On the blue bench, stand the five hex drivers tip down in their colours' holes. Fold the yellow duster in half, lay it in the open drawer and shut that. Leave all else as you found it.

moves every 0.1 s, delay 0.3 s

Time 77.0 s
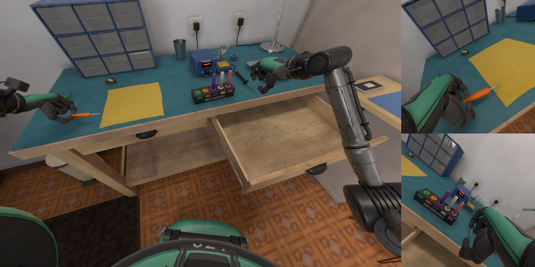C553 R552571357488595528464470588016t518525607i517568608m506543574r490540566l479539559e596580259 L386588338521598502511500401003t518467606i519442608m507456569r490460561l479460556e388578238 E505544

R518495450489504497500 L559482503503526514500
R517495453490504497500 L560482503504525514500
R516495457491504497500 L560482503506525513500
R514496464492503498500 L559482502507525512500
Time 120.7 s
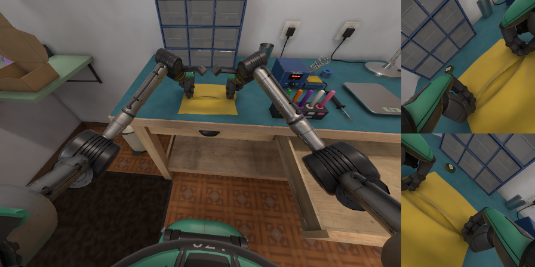C553 R531594375500600502495498600000t516543621i523550624m505542622r490540559l479540554e575572280 L486596380500600501473501404000t516469623i523457623m505461621r490459557l478459551e432574290 E505544

Rt502519491m499492495r499501499
Ri497487494l500501499 Li496509495
Rt502520491r499501499 Li496508496
Ri499486494r500501499
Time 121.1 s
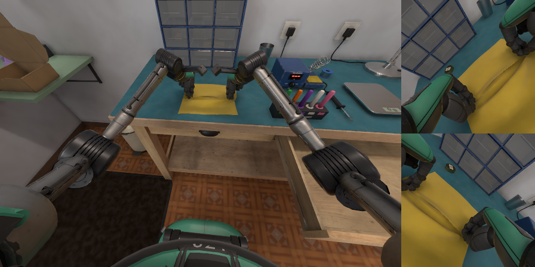C553 R531594375499600502495498600000t517543622i522550625m505541622r490541557l479541552e575572280 L486596380500600501473501404000t516469623i523458623m505461621r490457556l478458551e433574290 E505544

R501502500r500502499
R501500500i501485494m499495497 L499498501i498511495
R500497500i498484493 L499495501
R500493500m500498499 L500492500
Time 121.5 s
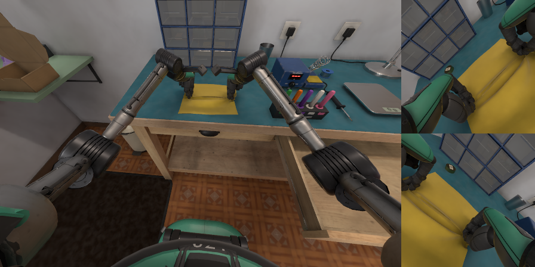C553 R531594375500600501496498600000t516546621i522551626m505536619r490543556l478542551e575572280 L486596380500600501473501404000t516469623i520456623m505461621r490457556l478458551e432574290 E505544

R500488500 L500489499i497509495
R500485500 L500485499
R500486500 L500486500
R500492500 L500492500
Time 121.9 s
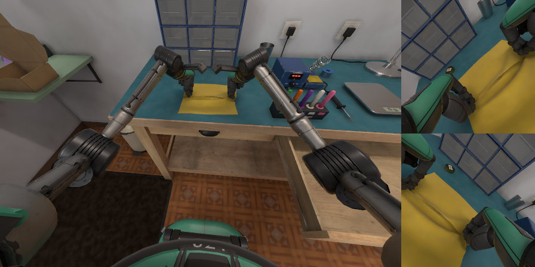C553 R531591374500600501495499600000t515546621i518553626m505535618r490543556l478542551e575571280 L486594380500600501473501404000t516469623i522458623m505461621r490457556l478458551e432573290 E505544

L500498500
Rt503518491i502483493m500503500 Li496509496
hold
Rt503516492i503484494m500504501l500501499
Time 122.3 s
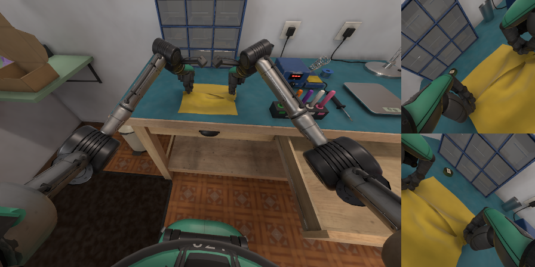C553 R531588374500600501495499600000t515546621i517553626m505535618r490543556l478542551e574570281 L486590380500600501473501404000t517468623i523457623m505461621r490457556l478458551e433571291 E505544

Rt502508496i504489496m500507504r500501498l500501498 Li497511495
Rt500498500i503494498m500511506
Rt499492502i499499500m500511507
Rt498492502m500510506r500499502l501499502 Lt501478492
